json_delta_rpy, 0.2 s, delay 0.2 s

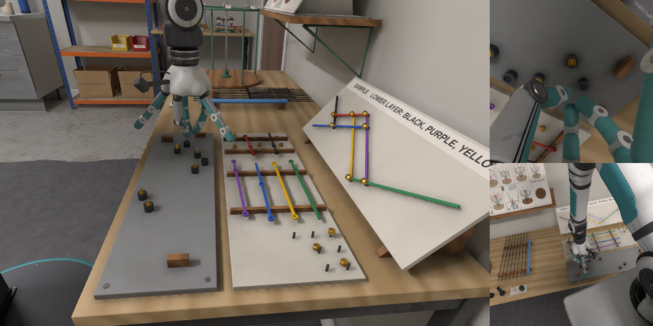R 502 35 51, 0 0 -100, 54 84 0, 8, tips 0 -12 145, 110 -36 132, 8 9 146, -8 10 146, -111 -36 131. Camera 425 -589 320, 29 82 -49, 95 -31 4

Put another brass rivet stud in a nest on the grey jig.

{"arm": {"position": {"x": 34.3, "y": 13.2, "z": -2.0}, "rotation": {"roll": 0.4, "pitch": 0.0, "yaw": 15.4}, "grip": 0.07}}
